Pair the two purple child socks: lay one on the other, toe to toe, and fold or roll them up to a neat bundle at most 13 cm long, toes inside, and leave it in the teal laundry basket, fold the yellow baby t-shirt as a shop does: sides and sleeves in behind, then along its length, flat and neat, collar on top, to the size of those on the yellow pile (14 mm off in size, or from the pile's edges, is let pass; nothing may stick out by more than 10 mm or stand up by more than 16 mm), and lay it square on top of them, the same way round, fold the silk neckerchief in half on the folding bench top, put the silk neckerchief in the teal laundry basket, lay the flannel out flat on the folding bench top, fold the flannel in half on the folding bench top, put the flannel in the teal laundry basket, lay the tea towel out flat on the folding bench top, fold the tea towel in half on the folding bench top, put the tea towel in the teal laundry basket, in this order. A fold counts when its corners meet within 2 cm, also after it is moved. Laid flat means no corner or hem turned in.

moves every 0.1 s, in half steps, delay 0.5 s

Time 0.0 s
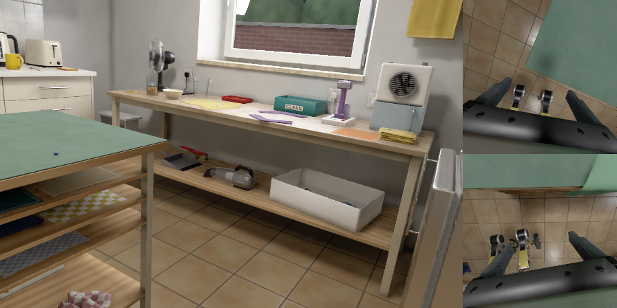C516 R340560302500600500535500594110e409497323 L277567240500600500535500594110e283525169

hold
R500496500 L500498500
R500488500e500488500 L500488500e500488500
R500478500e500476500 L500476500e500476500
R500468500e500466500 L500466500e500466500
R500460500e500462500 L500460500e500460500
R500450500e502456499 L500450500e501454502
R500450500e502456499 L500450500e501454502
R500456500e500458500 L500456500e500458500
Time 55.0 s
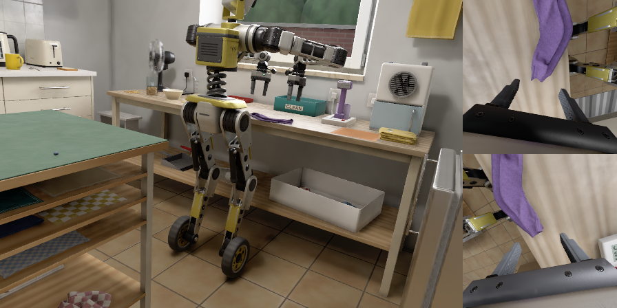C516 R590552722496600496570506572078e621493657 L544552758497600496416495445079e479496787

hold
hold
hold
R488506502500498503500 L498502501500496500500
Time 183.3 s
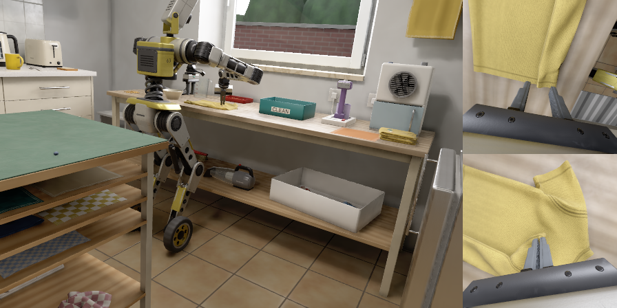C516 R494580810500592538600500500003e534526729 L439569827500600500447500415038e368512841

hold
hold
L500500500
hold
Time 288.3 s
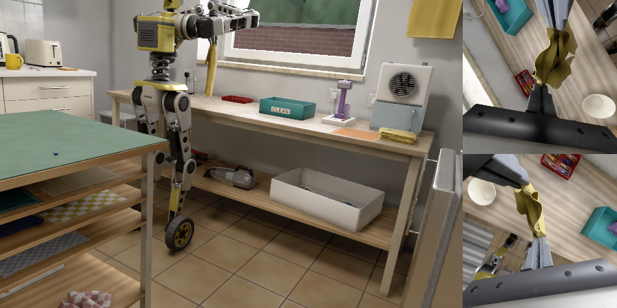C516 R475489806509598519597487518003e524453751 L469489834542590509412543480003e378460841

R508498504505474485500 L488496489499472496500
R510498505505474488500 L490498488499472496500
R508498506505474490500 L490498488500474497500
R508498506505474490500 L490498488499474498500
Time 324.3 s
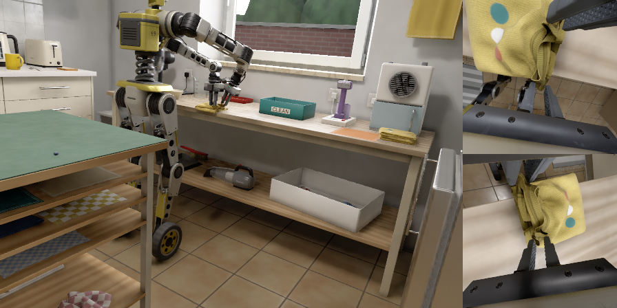C516 R496575783465593514424464554018e517500707 L481575758503600494585494447018e416495786

R484436519487498485500 L480436514
R486444517488498489500 L481444511
R489460512491500492500 L485460507
R495478507495500494500 L494480502
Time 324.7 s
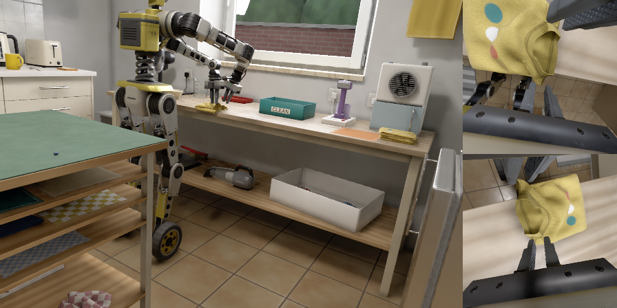C516 R497570783470595509422470555018e518497708 L482569758507599492584490447018e414493789

L498494501
hold
L500500500
R499502498498500501504 L501502502502500499504
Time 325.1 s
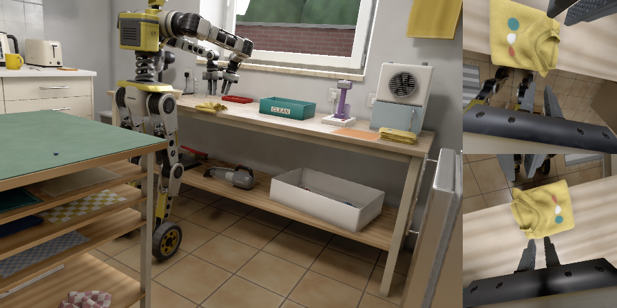C516 R494558786479598501419482556018e517491715 L478558760507599491584490447018e411486795

R495508497490498501500 L509508516507500496500e506490498
R493516495480498498506e481498537 L517516533516498491509
R490526495473498496500 L522526544522498489500
R490532495471496496500 L523532549525498489500
R491536492475496495500 L519536541522500492500
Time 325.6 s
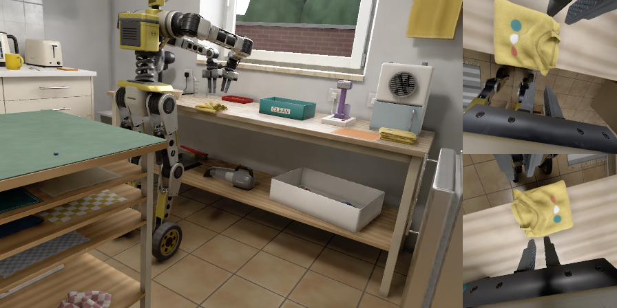C516 R494557786480598500419483556018e517491716 L478557760507599492584490447018e411486796

R493538495482498497500 L516538528515500493500
R497542497 L509542513507500496500
R499548498497500500503 L501548504504500499503
R500552500 L500550500502500499500
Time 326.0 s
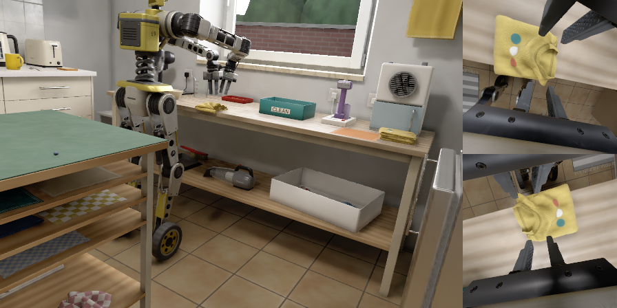C516 R492561785481597485418493557028e511492726 L481561768513599504584491447027e412485794

R500552500 L499552498
R500542500 L500542500
R500530500502500499497 L500530500
R501514502 L500514500
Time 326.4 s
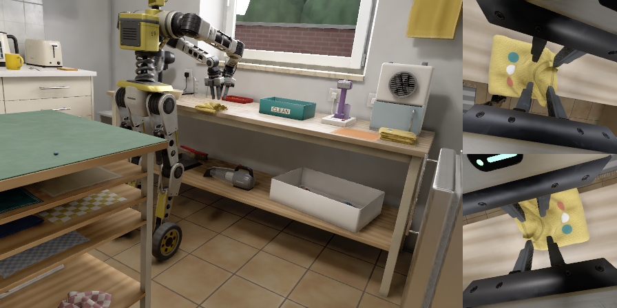C516 R491570784483595474417501556028e505497731 L484570773517598514584493446027e414490791

hold
hold
hold
hold
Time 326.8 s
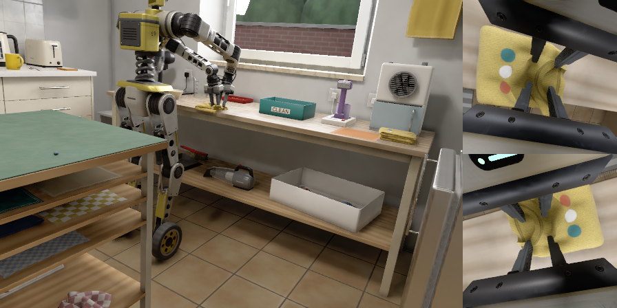C516 R491580784483595473417501556031e501501732 L484580773517598514584493446030e414496788

hold
R500502500500500500503
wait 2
R500500500500500500497
R500496500 L500498500
R498480501 L498482501e501482507
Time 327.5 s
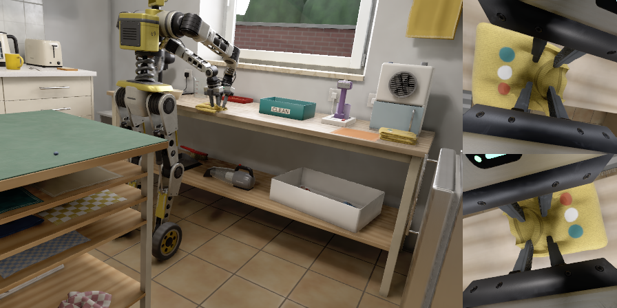C516 R491581784484595474417501556028e501501732 L484581773517598514584493446030e414496788

R495462504 L495462504e499470517
R491454505 L492454506e495468522
R485458507 L487458509
R469472519e491484518 L469474519
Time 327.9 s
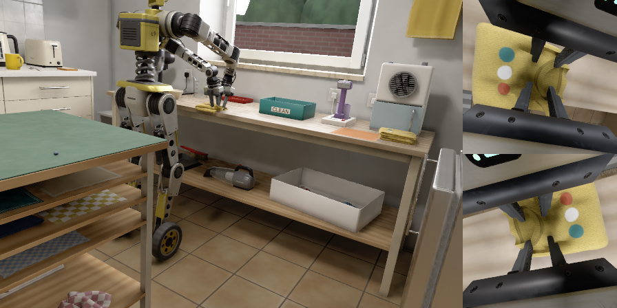C516 R491581784484595474417501556028e501501732 L484581773517598514584493446030e414496788

R452490530500500500503e472492535 L452490530
R454502529 L454502529
R467510520 L467510520
R483522511 L482522510
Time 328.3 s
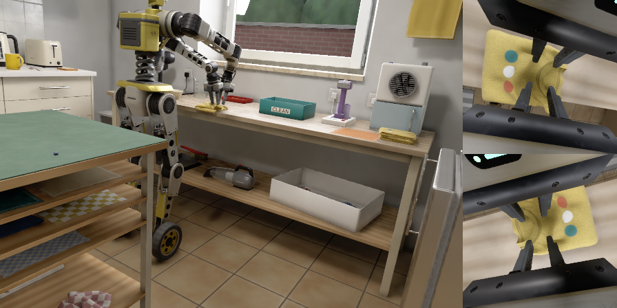C516 R490572785484595474417501556028e504497731 L482572774517598514584493446030e412490793

R490534506 L491534505
R494538502 L494538505
R497534503 L495536504
R498524501 L498524501
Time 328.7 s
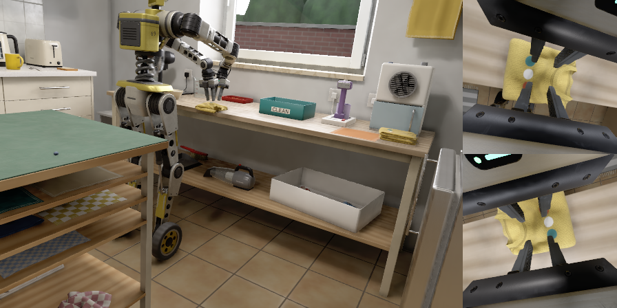C516 R481571791484595474417501556031e498497737 L474571779517597514584493446030e405488800

R498514501500500500497 L499514498
L500504500
R500496500 L500496500
R502478496 L500478494
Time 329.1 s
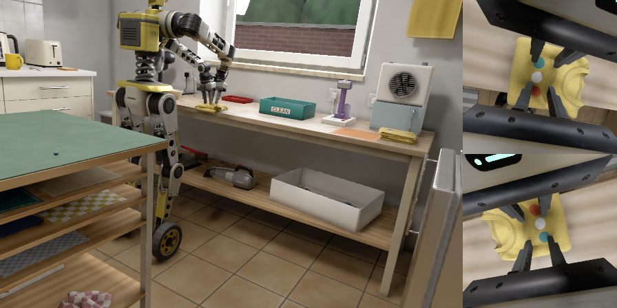C516 R479578792484595474417501556031e493501739 L472578780517598514584493446030e404492800

R503460495 L499460490e504470507
R504446492 L498444486
R504438492500500500503 L499440483
R504448492 L500448487
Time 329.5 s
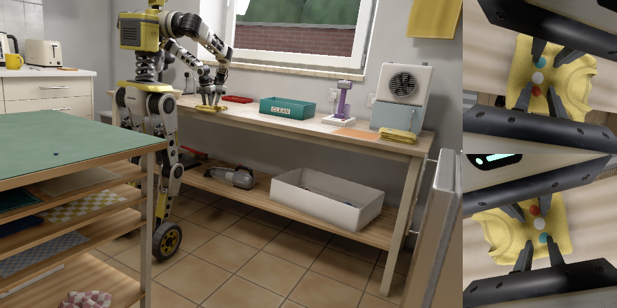C516 R479581792483595474417501556028e492502740 L472581780517598514584493446030e404493799

R503462495 L499462490
R500480497 L499480496
hold
hold
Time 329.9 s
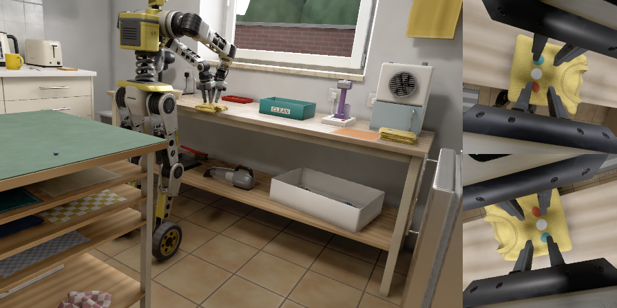C516 R480570790484595474417501556031e499497736 L472570778517597514584493446030e404486801

hold
hold
hold
R502510514 L503510519
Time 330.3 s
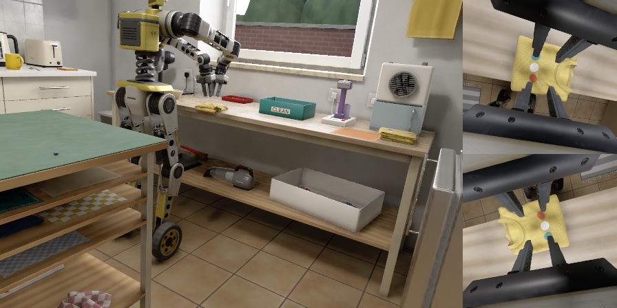C516 R480565790484595474417501556031e501494735 L471564776517598514584493446030e404484802

R502522530 L507522539
R500530537 L508530546
R499532533 L505532540e497514500
R498534520 L501534526e500514497
R496536508 L498536513
R497538503 L495538504
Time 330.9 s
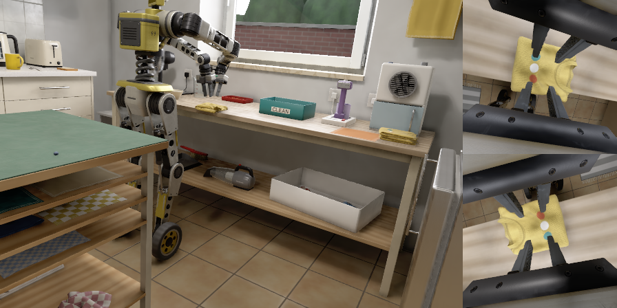C516 R480566792484595474417501556031e497495738 L472566779517598514584493446030e403485802

R497538503 L498536501
R498530501 L498530501
R500520503500500500497 L498520501
R501510502500500500509 L498510501
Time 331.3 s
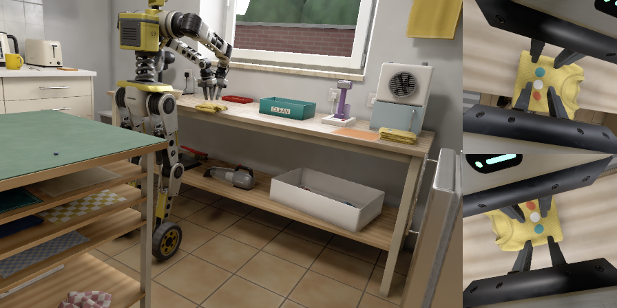C516 R480573797483595474417501556031e488499744 L473573786517598514584493446030e403489802

R498500501 L500500500
R500484500 L500484500
R500468500 L500468500
R500458500e538476492 L499460498
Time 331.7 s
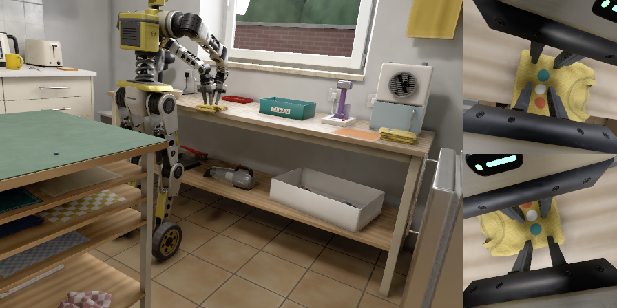C516 R479580798483595474417501556031e482502746 L472580787517598514584493446030e403493801

R497460497e535476491 L496462495
R489476491 L487476488
R480494483 L476492478e494486508
R473502478 L470502473e491492508
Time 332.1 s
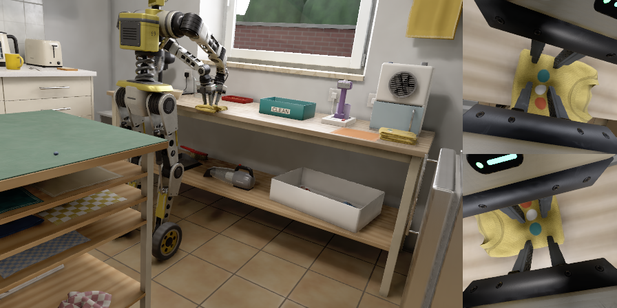C516 R479579798484595474417501556030e485500745 L472578787517598514584493446030e402491802

R475506479 L471506475e494498505
R482520489 L480520483
R493532495 L491532492
R496538498 L497538497
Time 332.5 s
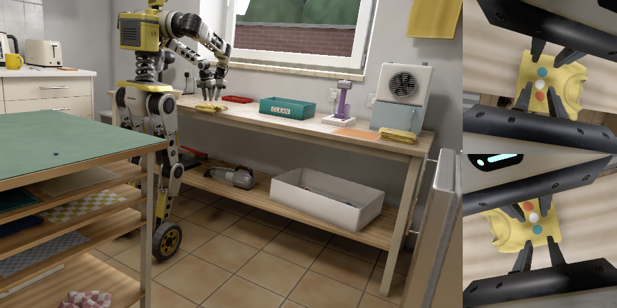C516 R478572797484595474417501556030e491497742 L470572785517598514584493446030e401487804

R499536498 L499536498
R500522500 L499522498
R500506500 L500506500
R503486500 L502486499
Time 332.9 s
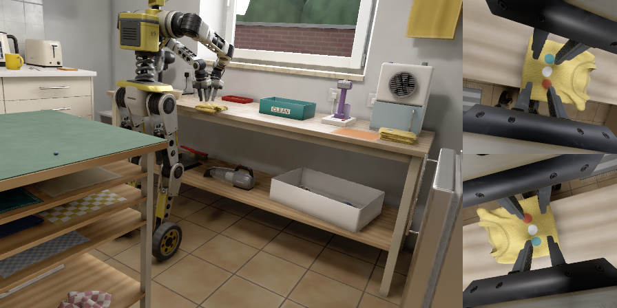C516 R473575793484595474417501556030e492500741 L465575780517597514584493446030e400489804

R508470501 L503470495
R513452502 L505450490
R514440501 L507440489e504462507
R513444502 L506446492e507460505
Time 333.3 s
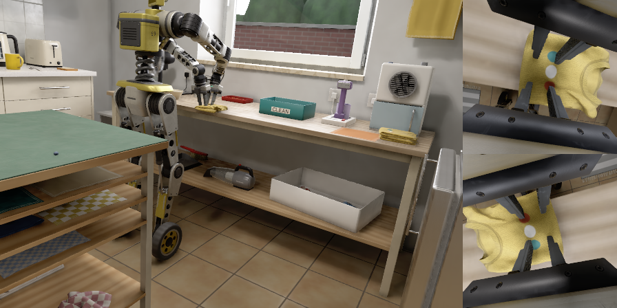C516 R473581793483595474417501556030e490502741 L465581780517598514584493446030e400492803

R508460501 L505460493e503476503
R503480500 L502478496e501490502
R503492500
hold
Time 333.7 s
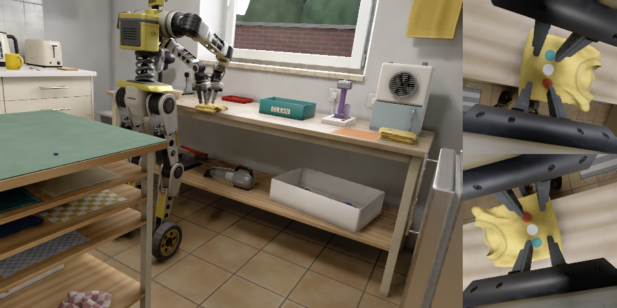C516 R475573793484595474417501556030e494498740 L466573779517598514584493446030e400487804

hold
hold
B491500500
B475500500
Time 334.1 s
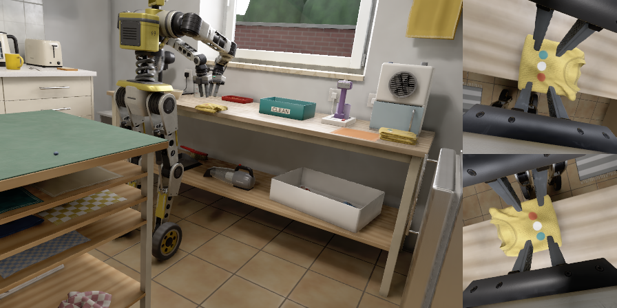C516 R476566794484595474417501556030e497495739 L466566777517598514584493446030e401483805

R497498497 B461500500
B457500500
B462500500
B476500500
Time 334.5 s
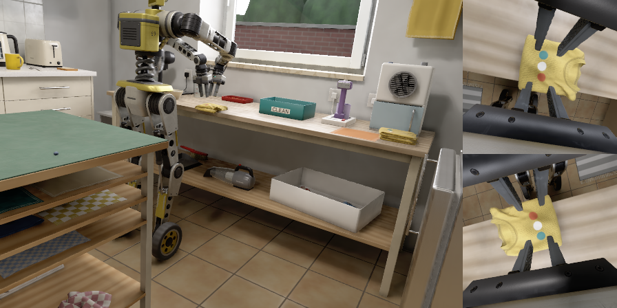C516 R476566793483595474417501556030e496495738 L466566777517598514584493446030e400483804

hold
hold
hold
hold
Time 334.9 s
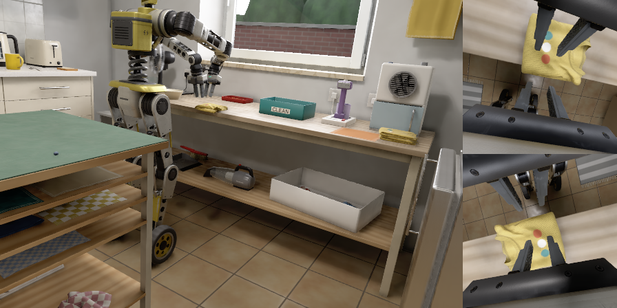C516 R467566780484595474417501556030e487495724 L457566764517597514584493446030e391483790

hold
hold
hold
R509496495502506496500 L494500502503506500500
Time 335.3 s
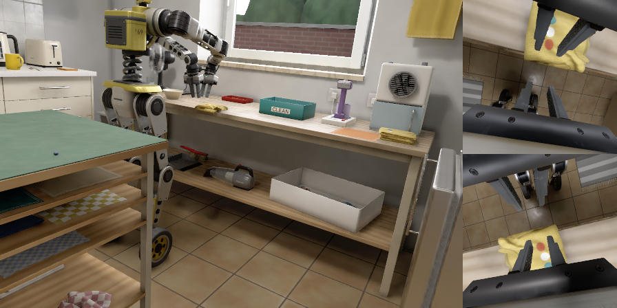C516 R466566777483595474417501556030e486495722 L456566761517598514584493446030e390483788

R518492487506512492503 L490500506507514499503
R527490482511518488500 L485500510512522498500
R532490478514522486500 L482500510513526500503
R533490477515526484500 L481500511517528501500
